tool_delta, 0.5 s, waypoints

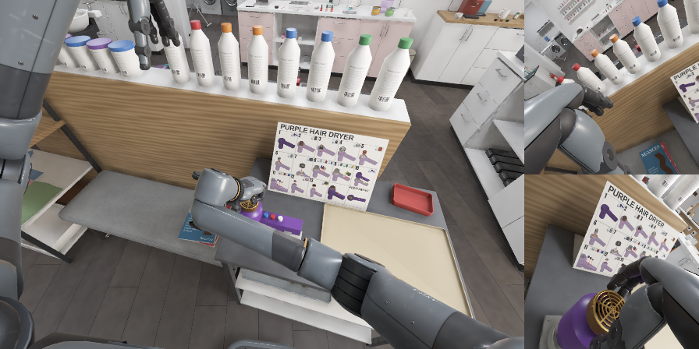R -42 574 395, 1 100 2, 71 -3 71, 68, tips 17 4 123, 27 89 125, 6 89 125, -13 41 62. L -198 154 456, 0 100 0, -10 0 -99, 96, tips 17 13 122, 29 -106 123, 6 -107 125, -18 -107 121. Base. Camera 1625, 0 75 66, 100 0 0

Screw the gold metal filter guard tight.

R500500500500501415501t500500500i500499500m500501500r500499505 L500500500 B500500499
